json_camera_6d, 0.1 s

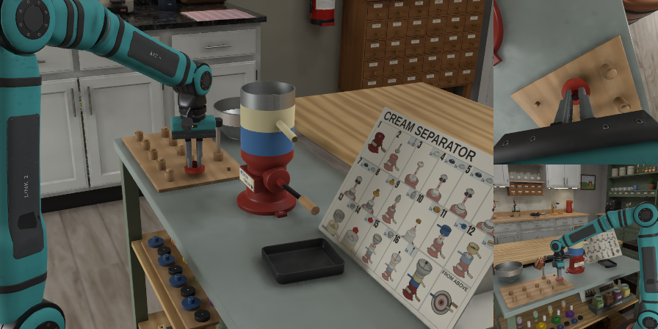R -136 -6 1595, 0 93 38, -99 5 -13, 13. Base. Camera 646, 0 -93 -38
{"arm": {"position": [-0.136, -0.006, 1.595], "rotation": [0.141, 0.372, -0.918, -0.990, 0.052, -0.131], "gripper": 0.013}, "base": [0.000, 0.000, 0.000]}

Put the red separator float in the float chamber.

{"arm": {"position": [-0.135, -0.056, 1.575], "rotation": [0.141, 0.373, -0.917, -0.990, 0.052, -0.131], "gripper": 0.000}, "base": [0.000, 0.000, 0.000]}
